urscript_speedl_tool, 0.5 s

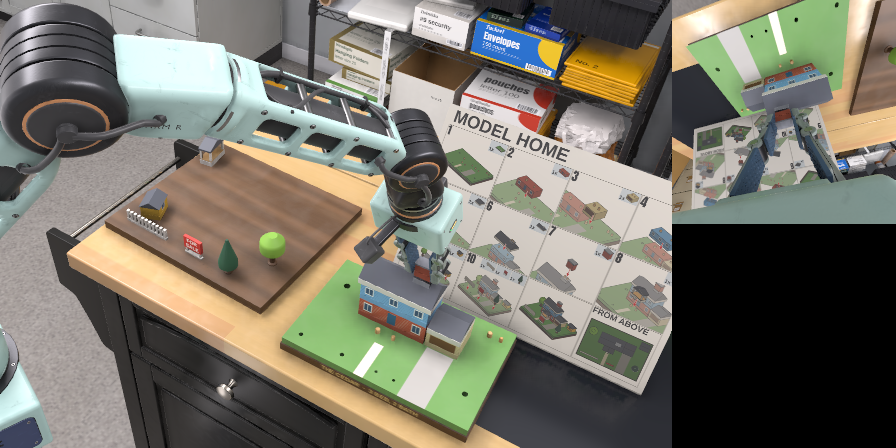R 163 700 714, 21 92 33, -85 1 53, 26. Base. Camera 865, 4 66 75, 100 -6 0

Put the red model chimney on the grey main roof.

speedl(in_tool([0.002, 0.000, 0.004, 0.00, 0.00, 0.00]), a=5)
rq_move(224)
set_base([0.000, 0.000, 0.000])
